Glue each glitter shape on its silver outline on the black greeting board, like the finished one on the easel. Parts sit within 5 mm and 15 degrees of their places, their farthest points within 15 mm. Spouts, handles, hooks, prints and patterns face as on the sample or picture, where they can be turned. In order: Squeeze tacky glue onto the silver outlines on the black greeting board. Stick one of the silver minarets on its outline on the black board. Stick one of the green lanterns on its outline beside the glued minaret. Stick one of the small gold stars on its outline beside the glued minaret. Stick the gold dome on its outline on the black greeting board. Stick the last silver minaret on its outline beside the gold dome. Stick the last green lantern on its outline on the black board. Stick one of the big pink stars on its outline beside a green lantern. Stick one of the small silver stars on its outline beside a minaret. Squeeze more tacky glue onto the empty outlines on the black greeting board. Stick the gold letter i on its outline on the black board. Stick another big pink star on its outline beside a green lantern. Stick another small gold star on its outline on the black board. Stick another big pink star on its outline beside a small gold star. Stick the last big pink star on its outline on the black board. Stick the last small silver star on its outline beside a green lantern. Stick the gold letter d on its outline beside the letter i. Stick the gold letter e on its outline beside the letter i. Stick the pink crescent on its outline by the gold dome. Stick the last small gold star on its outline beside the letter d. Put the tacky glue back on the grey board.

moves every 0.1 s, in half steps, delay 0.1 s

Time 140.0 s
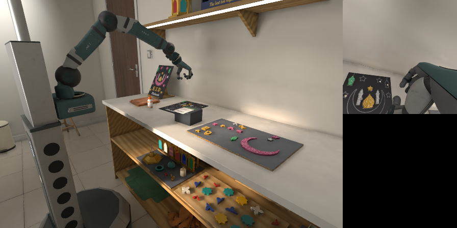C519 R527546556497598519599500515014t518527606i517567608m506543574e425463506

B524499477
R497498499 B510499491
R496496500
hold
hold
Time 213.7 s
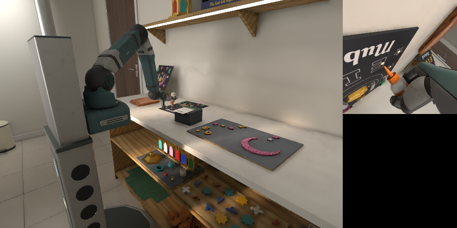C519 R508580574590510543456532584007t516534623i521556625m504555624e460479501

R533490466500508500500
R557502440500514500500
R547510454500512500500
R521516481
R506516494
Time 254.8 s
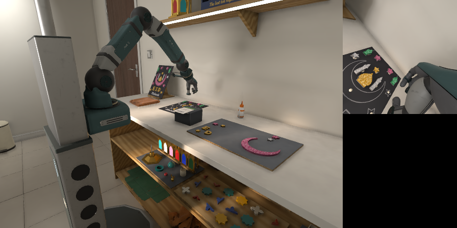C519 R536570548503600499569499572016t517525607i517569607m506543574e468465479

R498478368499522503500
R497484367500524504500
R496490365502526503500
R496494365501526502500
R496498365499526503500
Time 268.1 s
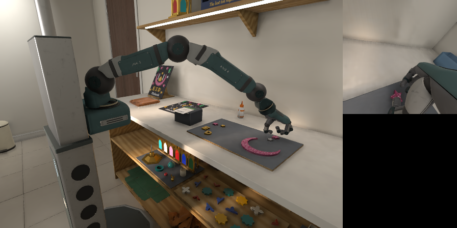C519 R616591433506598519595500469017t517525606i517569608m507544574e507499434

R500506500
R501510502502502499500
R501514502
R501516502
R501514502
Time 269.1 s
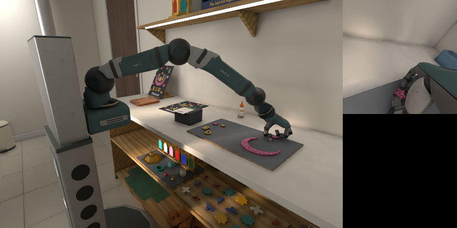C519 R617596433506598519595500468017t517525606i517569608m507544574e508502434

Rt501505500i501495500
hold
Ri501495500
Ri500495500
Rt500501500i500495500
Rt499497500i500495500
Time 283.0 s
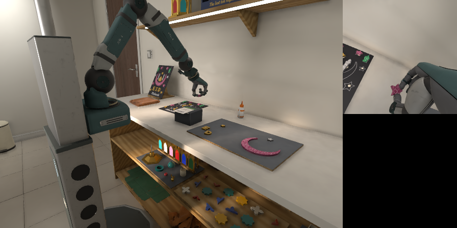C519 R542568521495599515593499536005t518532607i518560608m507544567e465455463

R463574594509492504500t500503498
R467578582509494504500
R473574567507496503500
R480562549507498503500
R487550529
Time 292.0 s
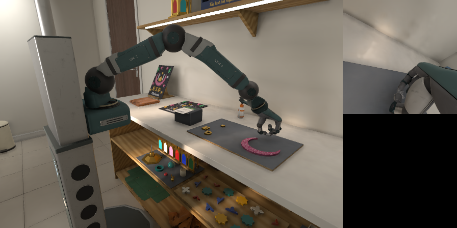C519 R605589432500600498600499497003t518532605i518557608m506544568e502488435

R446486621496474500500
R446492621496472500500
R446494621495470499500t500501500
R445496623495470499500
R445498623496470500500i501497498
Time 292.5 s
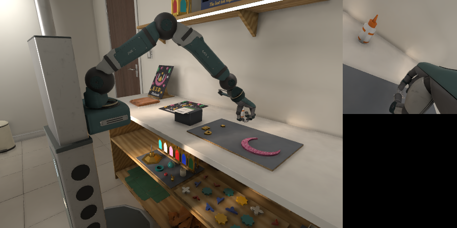C519 R591585463503600493597499522003t518532606i518557608m506544568e494477448

R444498624496470500500t500502499i501496498
R444498624496470498500t500503499m500501499
R444500624496470498500m500501498
R445502623495470499500i501495498
R444502622496470498500m500500498
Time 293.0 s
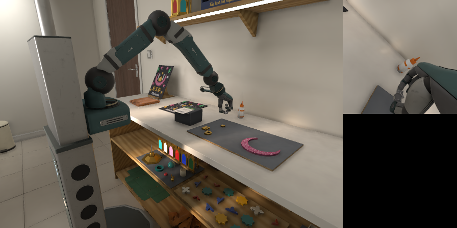C519 R576585495507599489587499549003t518533607i519558608m506544567e488473461

R443502623496470498500
R443504623496470498500
R444508624496470498500
R443510623496470498500
R442510621498470497500
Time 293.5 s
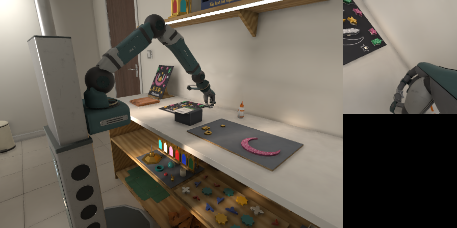C519 R562586528513598488569500572003t518533607i519557609m506544565e483475475

R445510614498472497500
R452512599498478497500
R463518575499482498500
R476524549499488498500
R486522527
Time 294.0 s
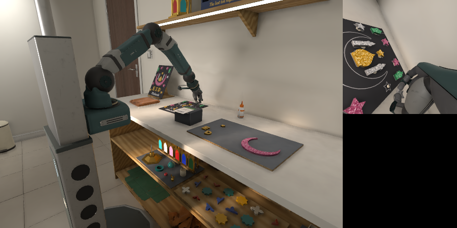C519 R549590555518598488551501586003t518533607i519557609m506544565e479481488

R493510511
R498502504502500499500
hold
hold
R503502501
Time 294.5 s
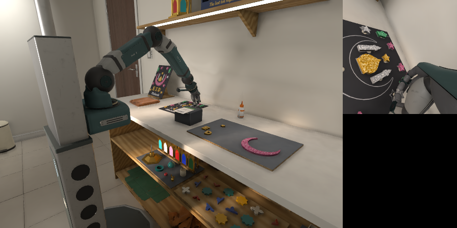C519 R547593559519598489548500588003t518533607i519557609m506544565e479483490

R504508502
R504512502
R503514501
R500512500
R500510500
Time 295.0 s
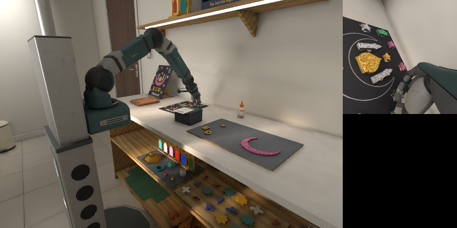C519 R548595559519598489548500587003t518533607i519557609m506544565e479485491

hold
hold
Rt500502499i500496498
Rt500501500i500499499
Rt500499500i500501500
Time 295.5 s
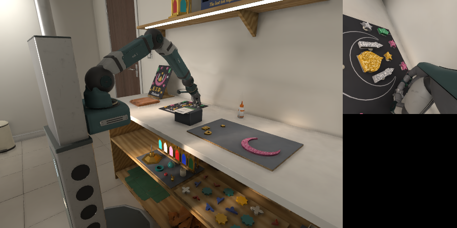C519 R548596559519598489548500587003t518533606i519558609m506544565e480486491

Rt500496501i500503500
Rt500495501i500504500
Rt500496500
Rt500501499i499504499m500499503
Ri499502499m500500506
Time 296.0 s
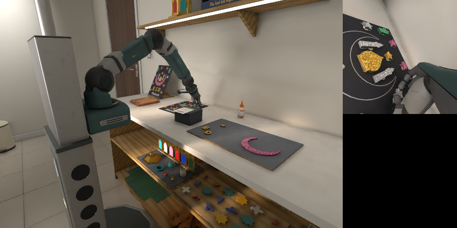C519 R548596559519598489548500587009t518529607i519561609m506544565e480486491

Rt500502500m500499507
Rm500500506
hold
hold
R500476500m500500501
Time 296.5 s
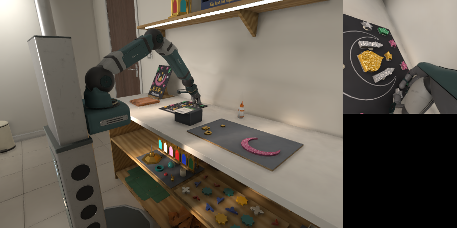C519 R548596559519598489548500587008t518531607i518564608m506543573e480486491

R500448500
R500420500
R502404499
R501410497
R499424498
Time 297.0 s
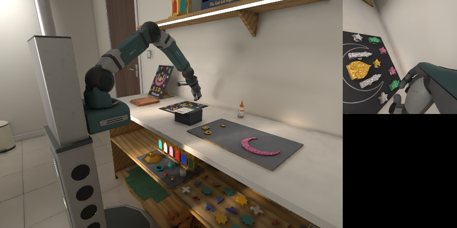C519 R548580559519597489548500587008t518531607i518564608m506543574e476477487

R500442500
R501458502
R502478499
hold
hold
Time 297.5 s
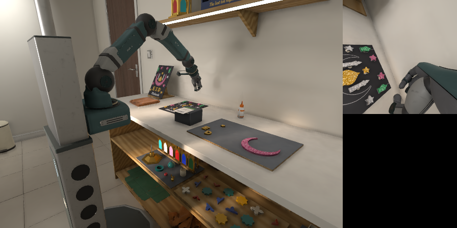C519 R548566559519597489548500587008t518531607i518564608m506543574e472471484

hold
B500500502
B499500510
B497500521
R497500502 B496500532
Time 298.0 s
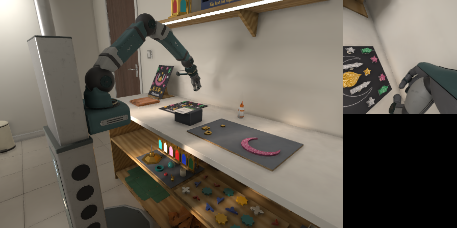C519 R546566561519598489547500588008t518531607i518564608m506543574e471471484

B495500541
B494500550
R500500500 B493500558
R498498501 B493500564
B492499570
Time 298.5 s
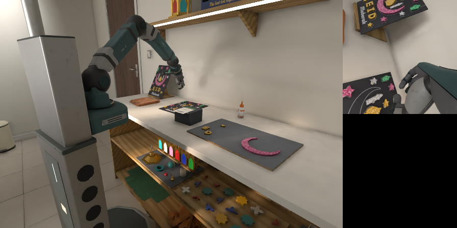C519 R517566581521598493530500595008t518531607i518564608m506543574e459471491

B491499575
B490499577
B490499578
R500500500 B491499578
B491499576
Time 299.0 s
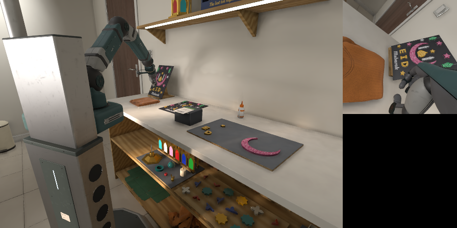C519 R465566600522598499501500600008t518531607i518564608m506543574e437471497

B491499572
B492499567
B493499562
B494499555
B494500546
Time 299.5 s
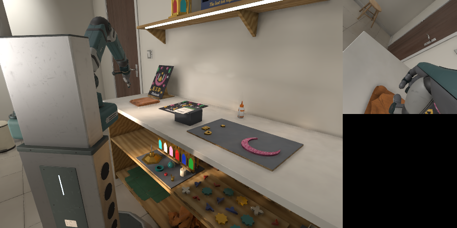C519 R416566604522598505475500597008t518531607i518564608m506543574e415471497

R502500499 B495500537
B497500527
B498500518
R503500501
B494500501
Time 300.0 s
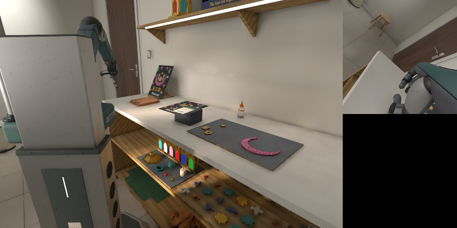C519 R396566601521597508464500593008t518531607i518564608m506543574e405471495

B483500499
B469500499
B458500499
B449500499
R500500500 B442500499
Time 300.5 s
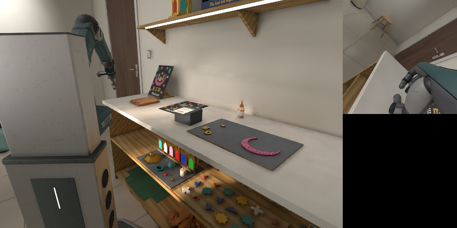C519 R396566586521597508465500593008t518531607i518564608m506543574e404471483

B438500499
B437500500
B438500500
B443500500
B449500500
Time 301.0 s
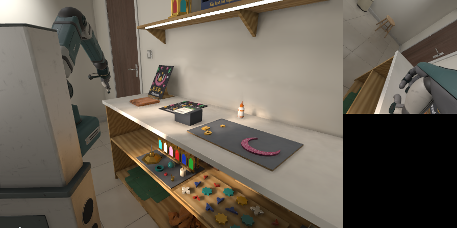C519 R396566553521597508465500594008t518531607i518564608m506543574e404471449

B458500500
B468500500
B481500500
hold
B501500495
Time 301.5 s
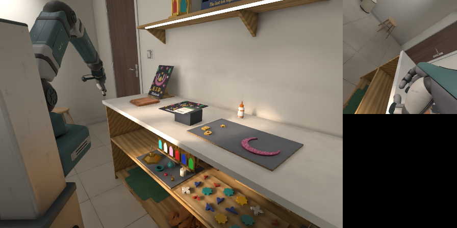C519 R396566534521597508465500594008t518531607i518564608m506543574e404471428

B504500485
B505500473
R503498501501502502500 B507500463
R503500501 B510499454
R502502499500500500500 B512499445
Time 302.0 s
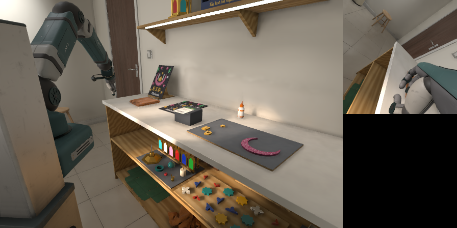C519 R413566538521598506474500597008t518531607i518564608m506543574e410471431

B513499439
B514499434
R503498501 B515499428
B516499424
B517499422
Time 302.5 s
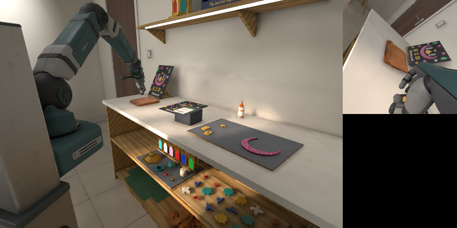C519 R462566538522597500499500600008t518531607i518564608m506543574e430471435

B517499422
B516499423
B515499425
B514499429
B514499435
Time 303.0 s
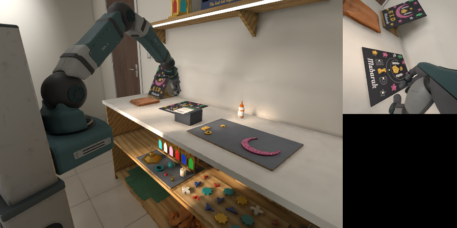C519 R516566524521598494528500596008t518531607i518564608m506543574e456471434

B513499441
R500500500 B511499450
B508499458
R497498499 B506499467
B505499477
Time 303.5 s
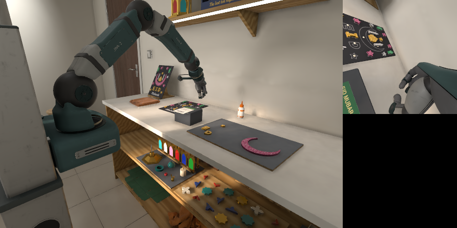C519 R548566505520598490547500588008t518531607i518564608m506543574e473471428

R498500501 B503499489
hold
hold
R500498500
hold
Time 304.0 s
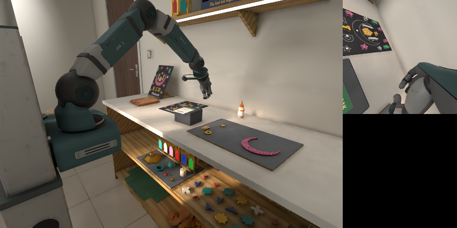C519 R553566502519598489549500587008t518531607i518564608m506543574e476471427

hold
hold
R498482489t499494500i499506500 B500500500
R495470473500502500500t499490499i499511500
R490492441500506500500t499490500
R486524413500510500500t499493500
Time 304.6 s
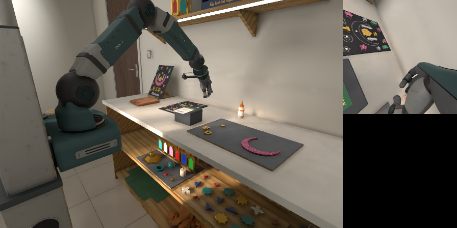C519 R552563499519598489550500587015t517526606i517569608m506543574e475468425

R484542403500512500500
R483548401500512500500
R484550403498512501500t500499500
R487552403498512501500
R488552405498512501500
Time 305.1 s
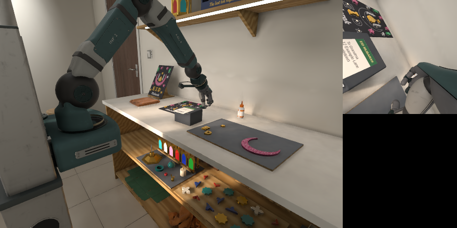C519 R547573474518598488559499581024t516519606i517575608m506543574e473461415

R486552406498514501500
R488548417500512500500
R490544432500510500500
R494538455498506501500
R499532475498504501500
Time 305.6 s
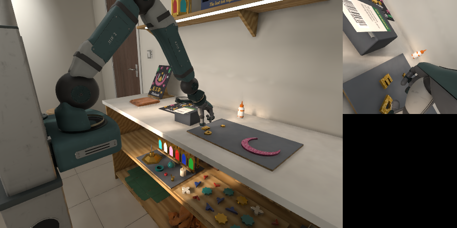C519 R543587452517598486568499574025t517519606i517575608m506543574e476461410

R500520488
hold
hold
hold
R503504501
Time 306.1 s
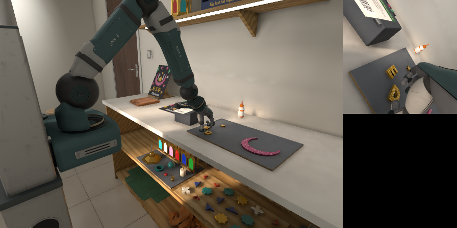C519 R543591448516598485569500573025t517519606i517575608m506543574e479463410

R503510501
R503516501
R500516500
R500514500
R500510500
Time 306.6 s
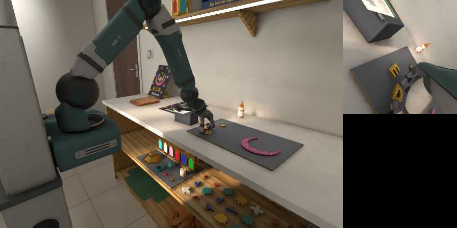C519 R543594448516598484569500573025t517519606i517575608m506543574e481465411

hold
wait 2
Rt500505500i500495500
hold
Ri500495500
Ri501495500
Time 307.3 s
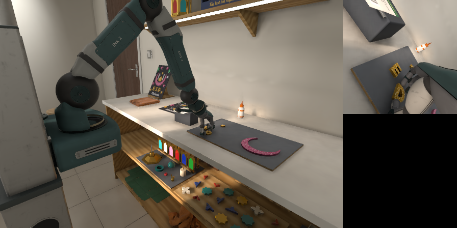C519 R543595448516597485569500573020t517522607i517571608m506543574e481466412

Rt500498500i501498499
Rt500500499i501497498m500500497
Rt500501499
Rt500504499i500496499m500500497
Rm500500497
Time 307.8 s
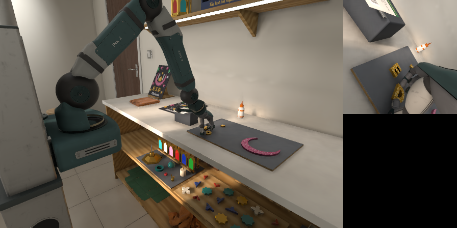C519 R543595448516598485569500573019t516522606i518568607m506543572e481466412

Rt501503499m500500497
Rm500500497
R500486504m500500497
R500458512503500501500t500502499m500500497
R497434534505500501500
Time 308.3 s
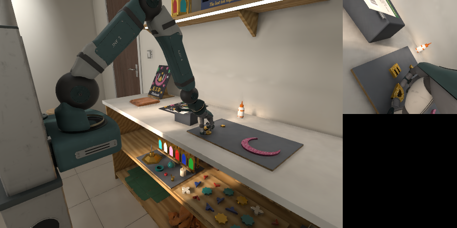C519 R543594449516598485569500573018t517523606i517569608m506543568e481465412

R490424569509500507500
R487424596511500507500m500501499
R485430607512500509500
R481438613512498509500
R479446617511498510500
